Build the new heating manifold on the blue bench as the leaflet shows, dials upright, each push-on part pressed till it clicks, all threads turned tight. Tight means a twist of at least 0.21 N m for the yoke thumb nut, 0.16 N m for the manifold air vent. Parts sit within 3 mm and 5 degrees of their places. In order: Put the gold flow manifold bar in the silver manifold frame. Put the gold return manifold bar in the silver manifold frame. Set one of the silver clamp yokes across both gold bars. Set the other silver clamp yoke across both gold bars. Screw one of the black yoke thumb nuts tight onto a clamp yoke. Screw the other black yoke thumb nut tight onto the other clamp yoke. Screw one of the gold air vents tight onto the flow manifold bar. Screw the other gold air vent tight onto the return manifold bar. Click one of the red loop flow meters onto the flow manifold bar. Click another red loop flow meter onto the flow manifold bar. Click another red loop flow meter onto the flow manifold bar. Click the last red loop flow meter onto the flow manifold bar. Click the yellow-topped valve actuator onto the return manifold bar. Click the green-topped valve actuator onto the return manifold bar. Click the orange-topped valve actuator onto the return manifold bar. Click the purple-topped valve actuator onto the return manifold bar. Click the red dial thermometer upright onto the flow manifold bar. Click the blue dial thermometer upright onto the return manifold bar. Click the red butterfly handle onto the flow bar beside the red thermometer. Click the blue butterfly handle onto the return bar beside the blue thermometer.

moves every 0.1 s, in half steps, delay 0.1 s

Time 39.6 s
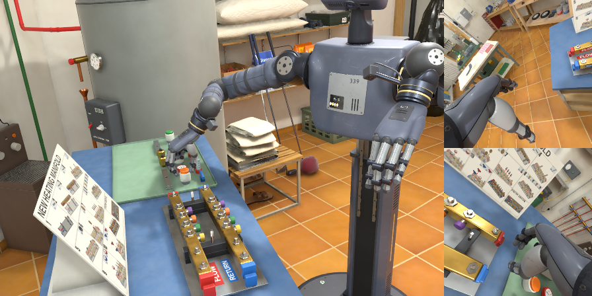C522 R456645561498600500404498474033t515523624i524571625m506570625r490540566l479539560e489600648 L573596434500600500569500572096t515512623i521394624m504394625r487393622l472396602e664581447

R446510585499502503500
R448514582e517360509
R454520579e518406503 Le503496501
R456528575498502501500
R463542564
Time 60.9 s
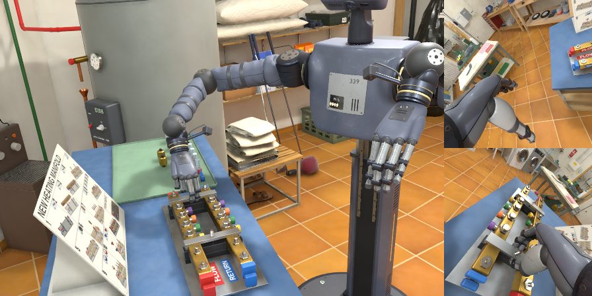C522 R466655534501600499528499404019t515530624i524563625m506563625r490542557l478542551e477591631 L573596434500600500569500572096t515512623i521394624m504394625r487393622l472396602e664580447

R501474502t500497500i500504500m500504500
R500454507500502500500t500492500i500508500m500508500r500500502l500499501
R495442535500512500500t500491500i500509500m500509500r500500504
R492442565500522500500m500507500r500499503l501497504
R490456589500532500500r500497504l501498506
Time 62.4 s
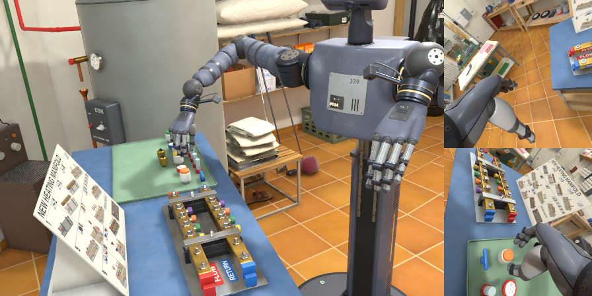C522 R458642597498600498454497411041t515519624i524575625m506575625r490540566l478539559e519566676 L573596434500600500569500572096t515512623i521394624m504394625r487393622l472396602e664580447

R486504610500538500500e564482522
R485504609500538500500e561488520
R485504609500538500500e552488513
R485506609500538500500e548488511
R487506608500538500500e545490508
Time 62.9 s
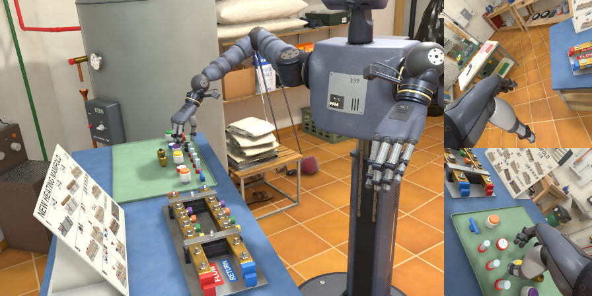C522 R454643627498600498426497433041t515519624i524575625m506575625r490541566l478539559e536562681 L573596434500600500569500572096t515512623i521394624m504394625r487393622l472396602e665580447

R488508605500538500500e536496506
R487514603501536502500e525496504
R487526596501532502500
R490540585502530499500
R492552565500524500500
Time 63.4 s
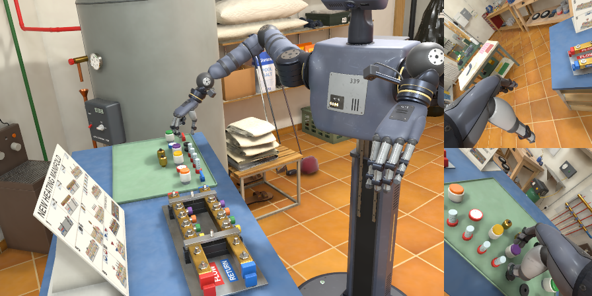C522 R451648654497600498408496461041t515519624i524575625m506575625r490541566l478539559e541563682 L573596434500600500569500572096t515512623i521394624m504394625r487393622l472396602e664580447

R494560545500516500500
R495558524
R499546510503504501500
R499526503
R500508500500500500500
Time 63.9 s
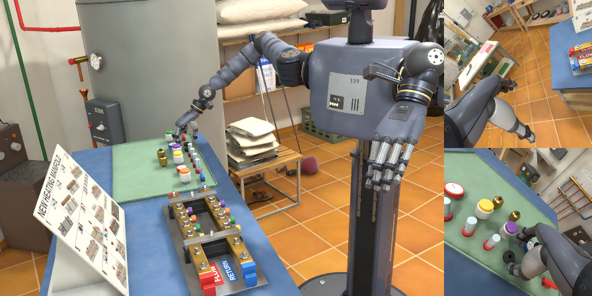C522 R450661662497600499404496471041t515519624i524575625m506575625r490541566l478539559e537567682 L573596434500600500569500572096t515512623i521394624m504394625r487393622l472396602e664580447

hold
hold
R501510502
R502520499
R502524499
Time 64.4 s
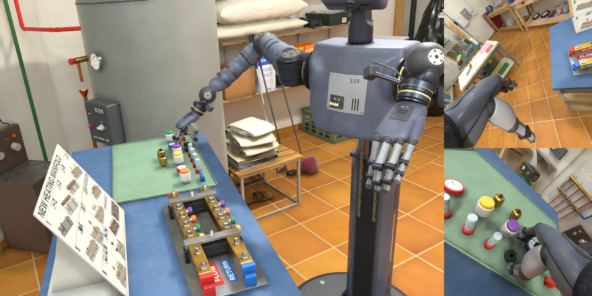C522 R450663663497600499404496471041t515519624i524575625m506575625r490541566l478539559e537569683 L573596434500600500569500572096t515512623i521394624m504394625r487393622l472396602e664580447

R500520500
R500512500
hold
hold
hold
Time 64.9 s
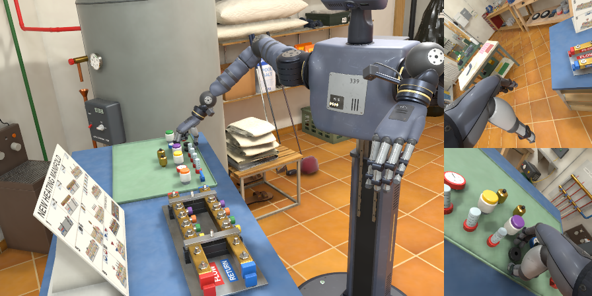C522 R450667662497600499404496471041t515519624i524575625m506575625r490541566l478539559e536571682 L573596434500600500569500572096t515512623i521394624m504394625r487393622l472396602e664580447

Rt500505500i500496500m500495500
hold
Rt500505500i500496500m500495500
Rt500504500i500496500m500495500
Rt500504500i500496500m500495500
Rt500504500i500496500m500495500
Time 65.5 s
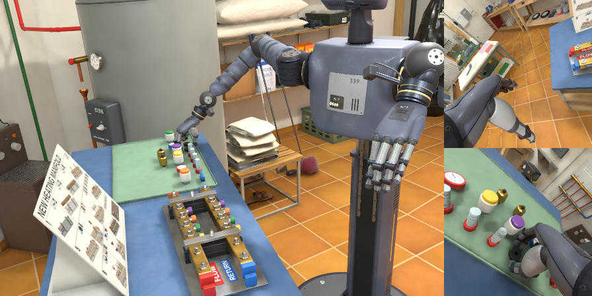C522 R450667662497600499404496471029t515525624i524569625m506568625r490541566l478539559e536571682 L573596434500600500569500572096t515512623i521394624m504394625r487393622l472396602e664580447

Rt500504500i500496500m500495500
Rt500499500i500496500m499500500
Ri500496500m500501500
Rt500506499i500499500m500497499r500500499
Rt501513497i499498499m500494498r500500497l501501498
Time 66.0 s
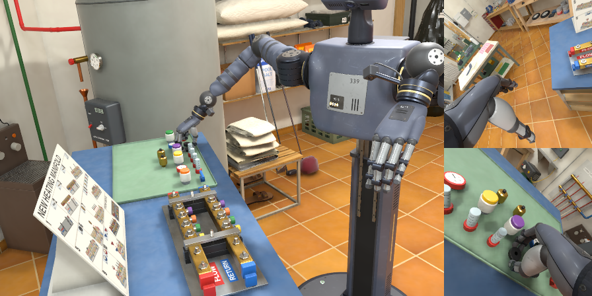C522 R450667662497600499404496471026t515525625i524565625m506566626r490541566l478539559e536571682 L573596434500600500569500572096t515512623i521394624m504394625r487393622l472396602e664580447

hold
R500488500i499496499r500500497l501500497
R500468500t501511498i499495499m500494498r500500497l500500498
R503444489500496500500l500500498
R506424471500490500500t501511497r500500497l500500498
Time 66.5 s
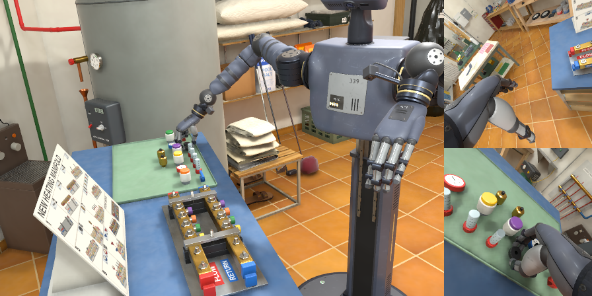C522 R450664663497600499404496471022t515528624i523566625m506565625r490540562l479539556e537569683 L573596434500600500569500572096t515512623i521394624m504394625r487393622l472396602e664580447

R510422446500482500500l501501498
R515438419500474500500t501512496i500494498m500493497r500501497l500501498
R518460401500468500500t501514496i499493498m500492497r500501497l500501498
R517478392500464500500l500500498
R516488390500462500500t500515496i499493498r500501498l500501498
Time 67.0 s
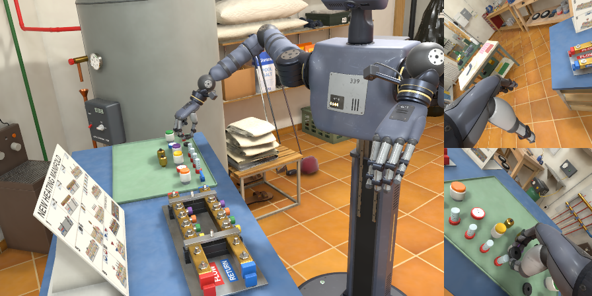C522 R453647646497600499412497454022t515528624i524565625m506564625r490541558l479541553e541561682 L573596434500600500569500572096t515512623i521394624m504394625r487393622l472396602e664580447

R518492389499462498500
R521494390499464498500
R521494390498464501500t501515496r499501499
R518496389498464501500
R518496389500464500500
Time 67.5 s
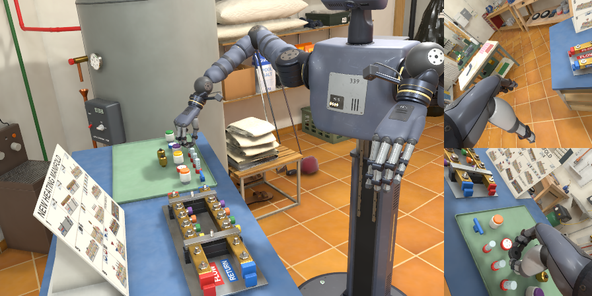C522 R458645616497600498433497426022t515528624i524565625m506564625r490542556l478542551e530562680 L573596434500600500569500572096t515512623i521394624m504394625r487393622l472396602e664580447

R519496391500462500500
R521494390499462498500
R518494389499464498500
R518494389498464501500
R518496389498464501500
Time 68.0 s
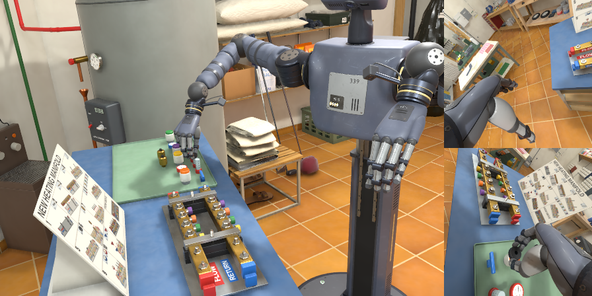C522 R463644586499600497462497407022t515528624i524565625m506564625r489543556l478542551e511568672 L573596434500600500569500572096t515512623i521394624m504394625r487393622l472396602e664580447

R519496391500464500500
R519494391500464500500
R521494390500464500500
R518494389498464501500
R518494389497464499500
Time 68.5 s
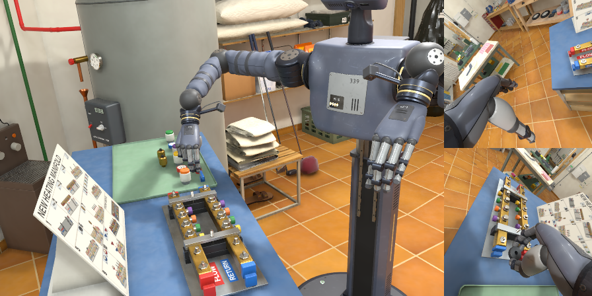C522 R469642556500600497496497400022t515528624i524565625m506564625r489543556l478542551e491580655 L573596434500600500569500572096t515512623i521394624m504394625r487393622l472396602e664580447

R519494391499464498500e443532399
R521494390500462500500e448524389
R518494389499462503500
R519496391498464501500
R521494390500464500500
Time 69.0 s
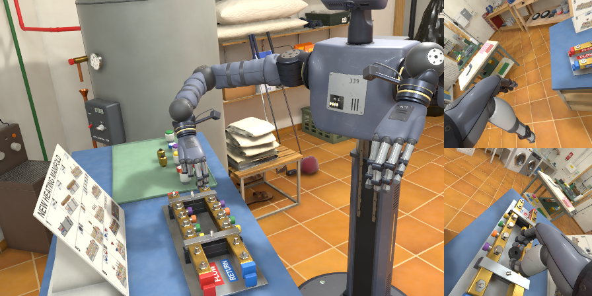C522 R474641526501600497531497405022t515528624i524565625m506564625r489543556l478542551e476588627 L573596434500600500569500572096t515512623i521394624m504394625r487393622l472396602e664580447

R521494390500464500500
R519496391500464500500
R517498392498466501500
R519502395498466501500e520502372
R518512401498468501500
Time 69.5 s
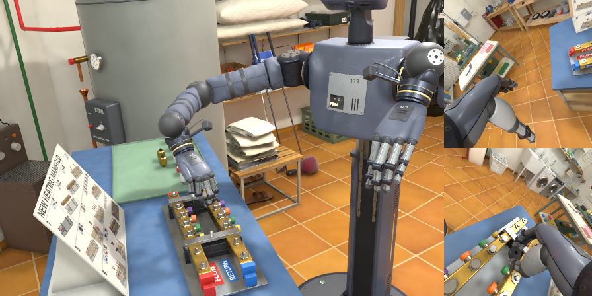C522 R479640496502600498561497421022t515528624i524565625m506564625r489543556l478542551e473594592 L573596434500600500569500572096t515512623i521394624m504394625r487393622l472396602e664580447

R512522423500474500500
R508530455500486500500
R503526482498494501500
R498514497
hold
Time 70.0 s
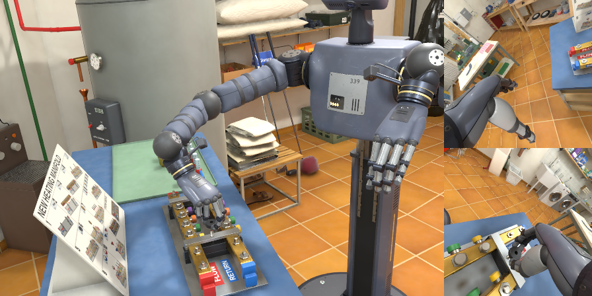C522 R482646478503600498575496434022t515528624i524565625m506564625r489543556l478542551e481596569 L573596433500600500569500572096t515512623i521394624m504394625r487393622l472396602e664580447

hold
hold
R500500500497500499500
R499500503495500496500
R498500504494500494500
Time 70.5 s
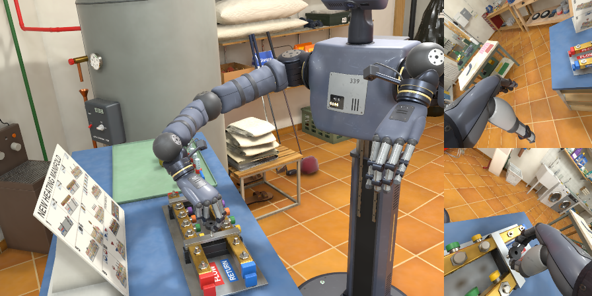C522 R482646478503600497575496434022t515528624i524565625m506564625r489543556l478542551e481596569 L573596433500600500569500572096t515512623i521394624m504394625r487393622l472396602e664580447

R498502501494500494500
R500502500
R500504500499500498500
R500506500
R501508502
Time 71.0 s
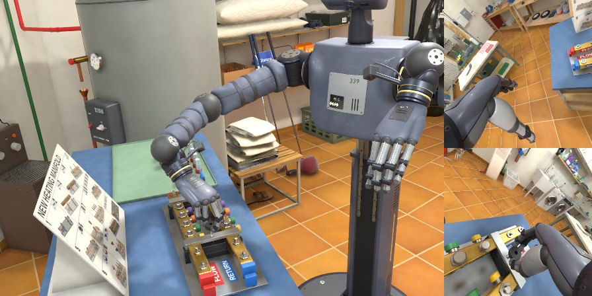C522 R482647479507600493575490435022t515528624i524565625m506564625r489543556l478542551e480598570 L573596434500600500569500572096t515512623i521394624m504394625r487393622l472396602e665580447

R501508502
R500508500
hold
hold
hold
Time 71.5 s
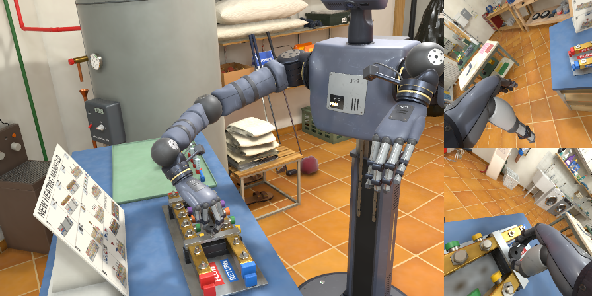C522 R482649479507600493575490435022t515528624i524565625m506564625r489543556l478542551e481599570 L573596434500600500569500572096t515512623i521394624m504394625r487393622l472396602e665580447

R500504500
R500508500
R500510500
R500508500500506500500
R500506500500532500500
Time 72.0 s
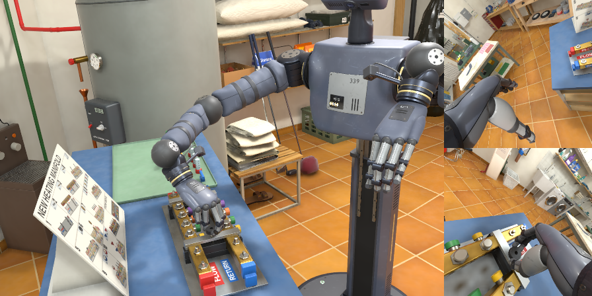C522 R482650479507600493575490435022t515528624i524565625m506564625r489543556l478542551e481600570 L573596434500600500569500572096t515512623i521394624m504394625r487393622l472396602e664580447

R501502502500560500500e473494565
R501500502500572500500
R501500502500568500500
R502500499497544499500
hold
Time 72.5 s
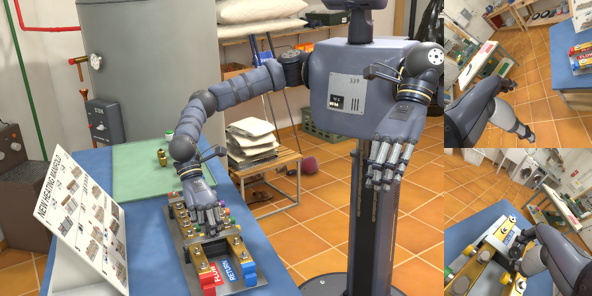C522 R482651479502600491536491407022t515529624i524565625m507564625r489543556l478542551e476597583 L573596434500600500569500572096t515512623i521394624m504394625r487393622l472396602e665580447

hold
hold
R501500495505500501500t501507498i499496499m500496498
R504500491511500503500t500501500i500501500m500500501
R513502483513500502500t500499500i500502500m500502500
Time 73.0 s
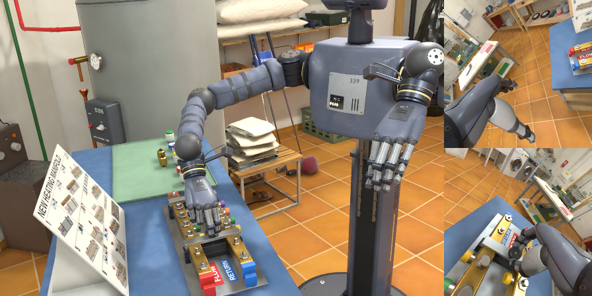C522 R482651479501600492529492405022t515528624i524565625m507564625r489543556l478542551e476596584 L573596434500600500569500572096t515512623i521394624m504394625r487393622l472396602e664580447

R524504474513500502500t500499500i500504500m500504500
R530504473t501500499i500505500m500505499
R532502476t502501499i500507500m500509500r500499502l500499501e507494473
R523502472t503506499r501497503l500500503e508494470
R509504464t502509499r500498506l500499503
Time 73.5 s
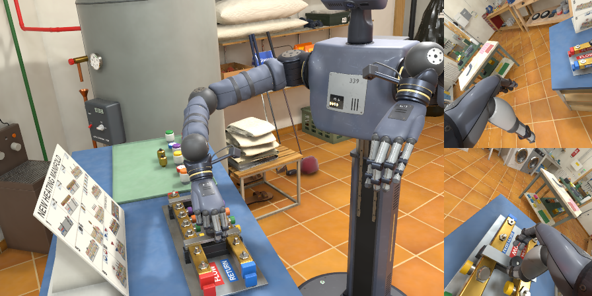C522 R487651475500600500529500404043t514512625i524571625m507570625r490542556l478542551e477594576 L573595434500600500570500572096t515512623i521394624m504394625r487393622l472396602e664580447

R491504466t499510499r500499504l501498506
R476504472t496509499r500500503
R465502488t494505499r500500502l500500503
R463502504t493501500r500500502l500500502
R466500518t493497501r500500502
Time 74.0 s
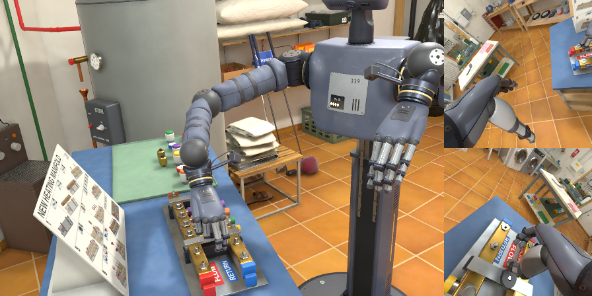C522 R484651467500600499529499404033t518526623i524574625m507575625r490540563l478540558e480595569 L574596433500600500569500572096t515512623i521394624m504394625r487393622l472396602e665580447

R475500529t494494501r500500502
R493502532t497491502r500500502
R509504532t500490502
R523504523t503490501
R532504516t506492501
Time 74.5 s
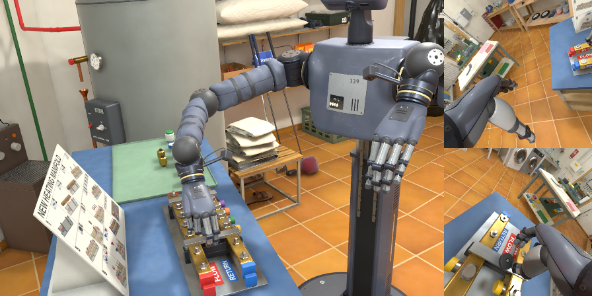C522 R481651473500600499529499404037t508523624i524574625m507575625r490540566l478539559e478595574 L573596433500600500570500572096t515512623i521394624m504394625r487393622l472396602e664580447

R537502504t509496501
R534498491502500499500t510501501
R525498476t509506500 L503500498
R510502466t506509500
R494502466t502511499e513498467
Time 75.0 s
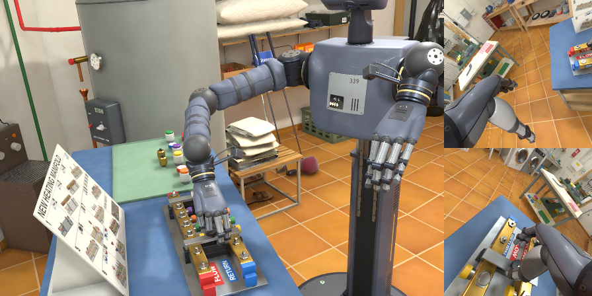C522 R488652473500600500529500404050t517509625i524574625m507575625r490540566l478539559e478595574 L573596434500600500570500572096t515512623i521394624m504394625r487393622l472396602e664580447

R478502474t498511499e511498472
R467500487t495509499e506498483
R462502502t492504499
R464500517t491500500 L497500502
R473500530t491495501
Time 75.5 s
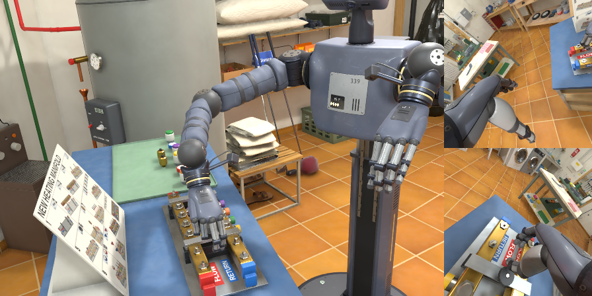C522 R483651468500600500529500404031t520528623i524574625m507575625r490540566l478539559e480594569 L574596433500600500569500572096t515512623i521394624m504394625r487393622l472396602e665580447

R492502533t493491502
R508506533t497488502
R524506525t501488502
R534504517t505489501
R537500504t509494501
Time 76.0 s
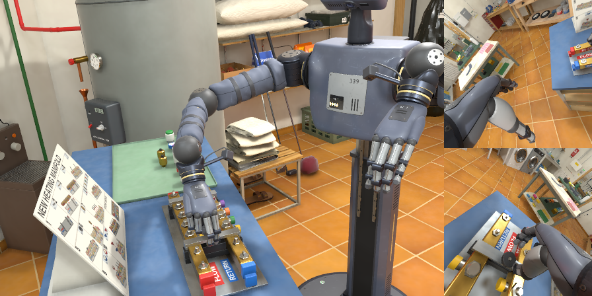C522 R482652474499600500529500404040t506520624i524574625m507575625r490540566l478539559e478595575 L573596434500600500570500572096t515512623i521394624m504394625r487393622l472396602e664580447

R533498490t511500501
R523498477t510505500 L502500499
R511502468t507509500
R494502466t503512500
R479502473t499512499
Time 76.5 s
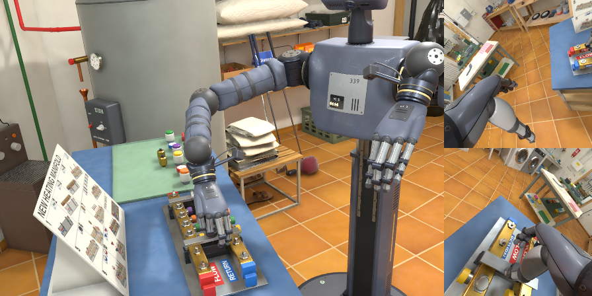C522 R488652471500600500529500404050t520509625i524574625m507575625r490540566l478539559e479595572 L573596434500600500570500572096t515512623i521394624m504394625r487393622l472396602e664580447

R466500485t495511499
R461500500t492505499
R465500519t490500500
R473500530t491495501e488494526
R490502538t493491502
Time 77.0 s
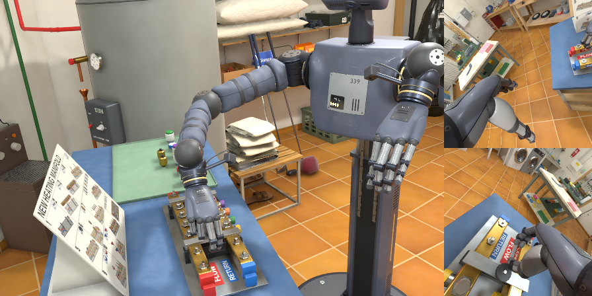C522 R482651468500600500529500404030t518529623i524574625m507575625r490540566l478539559e480595569 L574596433500600500569500572096t515512623i521394624m504394625r487393622l472396602e665580447

R504504542t497488502
R512504540t501488502
R512500532t505491501
R508498518t505497500
Rt503501500
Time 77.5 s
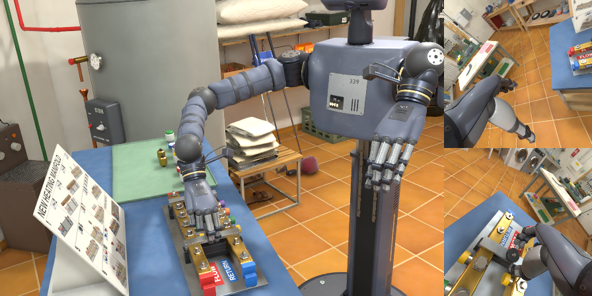C522 R482652478500600500529500404042t512517625i524574625m507575625r490540566l478539559e476595579 L573596434500600500570500572096t515512623i521394624m504394625r487393622l472396602e664580447

R500500500t502503500
hold
hold
hold
R513500490
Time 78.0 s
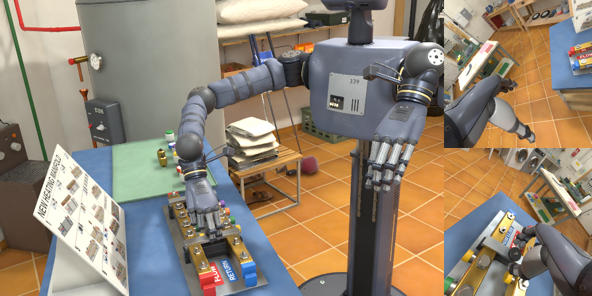C522 R482652478500600500529500404041t515519625i524574625m507575625r490540566l478539559e476595579 L573596434500600500569500572096t515512623i521394624m504394625r487393622l472396602e664580447

R524502481
R530502480
R530498480
R522498471t501505500
R507502461t500507499
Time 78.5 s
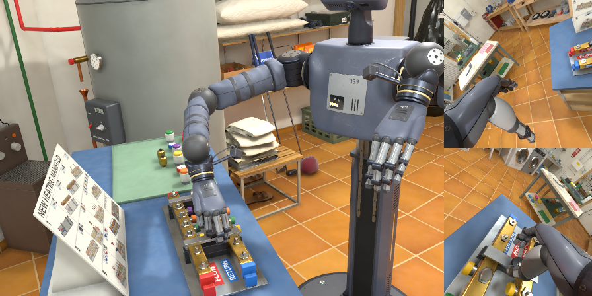C522 R488652474500600500529500404045t515514625i524574625m507575625r490540566l478539559e478595574 L573596434500600500570500572096t515512623i521394624m504394625r487393622l472396602e664580447

R491502461t499508499
R476504468t497507499
R461502486t496504499e507494480
R460500503t498500500e501496497
R464496521t499497501e492500518
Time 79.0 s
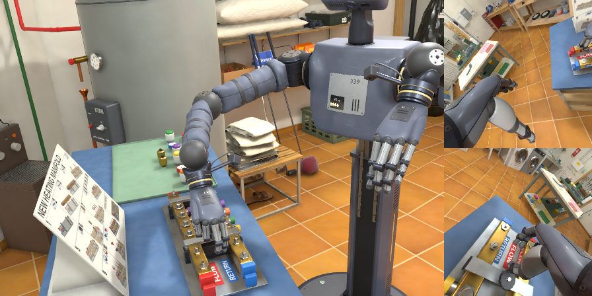C522 R485652467500600500529500404036t516524624i524574625m507575625r490540566l478539559e481595567 L574596433500600500569500572096t515512623i521394624m504394625r487393622l472396602e664580447

R478496534t500496501e486500531
R493500539
R510502541t501493501
R516502539t503493501
R517498532t505494500
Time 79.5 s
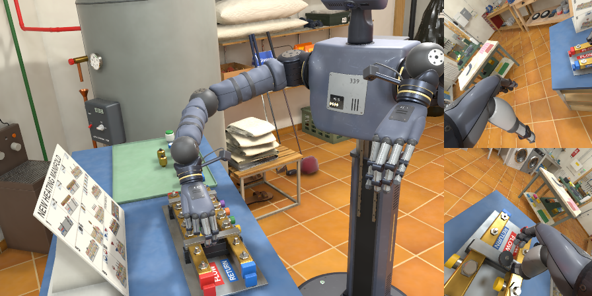C522 R480652474500600500529500404038t512521624i524574625m507575625r490540566l478539559e478595575 L573596433500600500569500572096t515512623i521394624m504394625r487393622l472396602e665580447

R510498517t502498500
Rt500501500
R500500500t499503500
hold
hold
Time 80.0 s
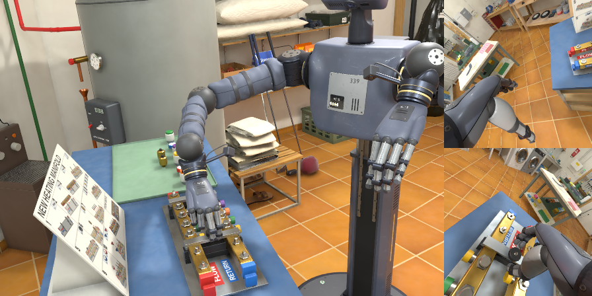C522 R482652478500600500529500404042t515518625i524574625m507575625r490540566l478539559e476595580 L573596434500600500569500572096t515512623i521394624m504394625r487393622l472396602e665580447

hold
Rt500506500i500496501m500495500
hold
Rt500505500i500495500m500495500
Rt500505500i500493500m500495500
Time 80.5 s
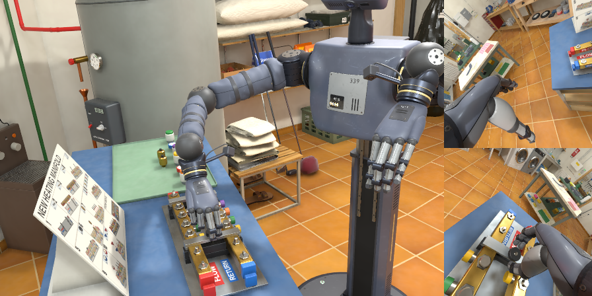C522 R482651479500600500529500404033t515523625i524571626m507571625r490540566l478539559e476595580 L573596434500600500569500572096t515512623i521394624m504394625r487393622l472396602e665580447

Rt500505500i500493500m500495500
Rt500500499i500494500m500495500
Ri500496500m500495500
Rt500503499i500497499m500499499
Rt501514497i499493498m499496498r500500499l501500499
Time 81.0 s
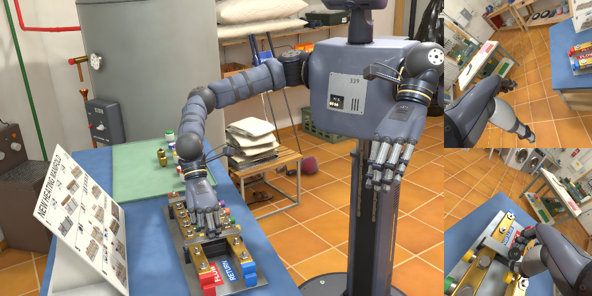C522 R482651478500600500529500404025t515524624i524564626m507565626r490540566l478539559e476595579 L573596434500600500569500572096t515512623i521394624m504394625r487393622l472396602e665580447

Rt502525493i498489496m499492496r500500497l501500497
Rt503531490i497485495m499488495
Rr500500497
R500500500500516500500t504525492i498486495m500490496r500500497l501500498
R500500500500544500500t504520494i499488496m500492497l501501498
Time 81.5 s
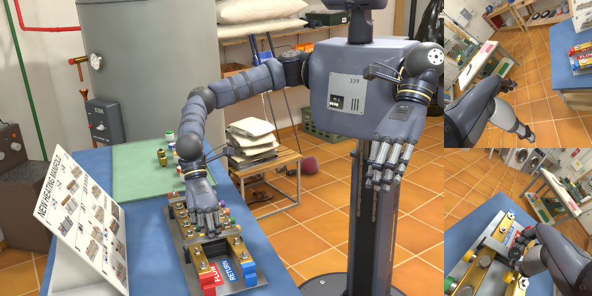C522 R482652479500600500529500404021t514528624i524564626m506564625r490540563l479539556e476595580 L573596434500600500569500572096t515512623i521394624m504394625r487393622l472396602e664580447

R502500499500564500500r500500497l500501498e495496512
R503502501500576500500r500501497l500500498e504530507
R502500499500582500500t504523493i497488496m500491496l500500498e514554496
R500500500500588500500t505525491i497486495m500489495r500501498l500501498
R500500500500592500500t506528490i497485495m499487495r500501498
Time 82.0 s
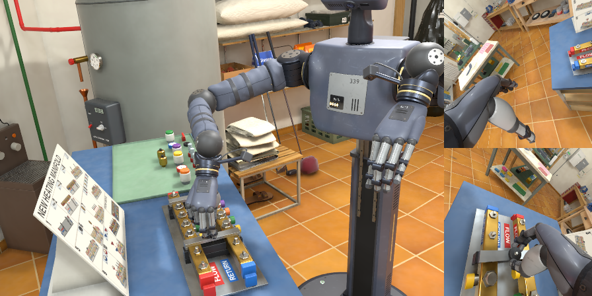C522 R482652479500600500472500404021t513528624i525563626m506564625r490540559l479540553e477599582 L573596434500600500569500572096t515512623i521394624m504394625r487393622l472396602e664580447

R499500498500568500500t507528490l500501499
R499500498498530501500r500501499l500501499
Rt509529490m499486494r499501499
hold
R497500502502502499500
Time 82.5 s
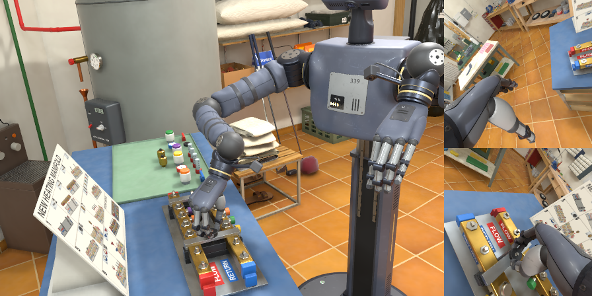C522 R482652478500600499432499427020t512528624i524561625m506565625r490542556l478542551e480603576 L574596433500600500569500572096t515512623i521394624m504394625r487393622l472396602e665580447

R497500502502534499500
R497500502502576499500
R499500503500570500500
R499500503501534502500
hold
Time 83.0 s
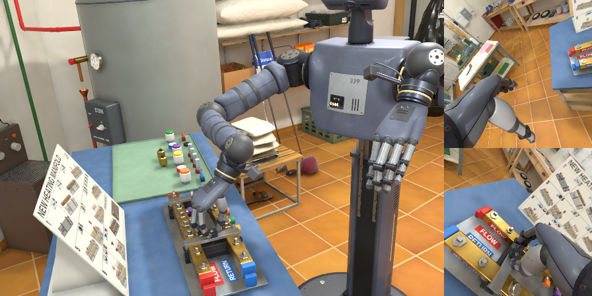C522 R482652478500600500410500457020t514529624i524561625m505565625r490542556l478542551e484605568 L574596433500600500569500572096t515512623i521394624m504394625r487393622l472396602e665580447

hold
R498500504500544500500e518498464
R499500503500590500500
R498500501500610500500
R500500504502604499500e559488419
